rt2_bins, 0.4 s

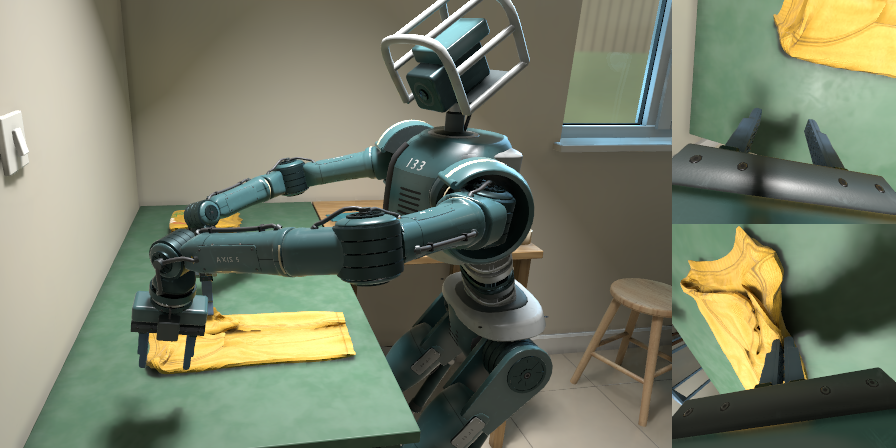R 532 -32 38, -5 45 -89, 6 -89 -45, 4. L 581 246 94, 17 -17 -97, -99 -6 -16, 58. Base. Camera 436 1079 616, -15 -93 -33, -99 15 3

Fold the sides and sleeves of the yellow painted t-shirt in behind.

0 126 124 117 140 127 134 245 128 128 128 128 128 128 120 128 128 128
